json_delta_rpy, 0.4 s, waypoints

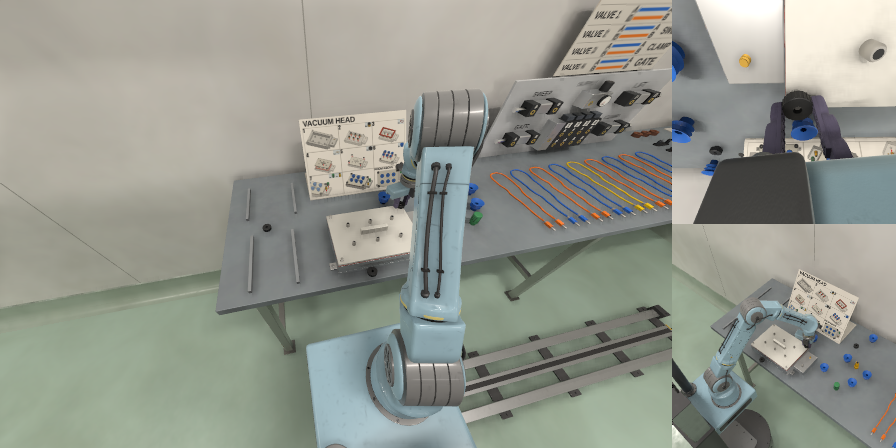R 542 -194 77, 1 0 -100, -20 98 0, 28. Base. Camera 17 168 626, 65 -14 -75, -21 -98 0

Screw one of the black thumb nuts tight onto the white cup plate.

{"arm": {"position": {"x": -2.6, "y": -0.2, "z": -1.0}, "rotation": {"roll": 0.0, "pitch": 0.0, "yaw": -10.0}, "grip": 0.26}}
